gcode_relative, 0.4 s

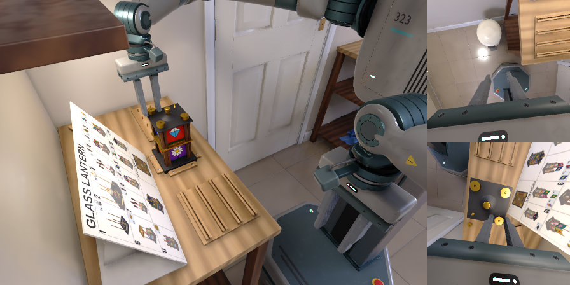R 600 -407 192, 0 1 -100, 99 13 0, 32. L 406 140 178, 0 0 -100, 6 -100 0, 46. Base. Camera 719 265 630, -33 -67 -66, -90 45 -1

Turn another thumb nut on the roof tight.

T1 G91 G1 X0.1 Y0.4 Z0.0 A-0.4 B-0.2 C47.5 S32.2
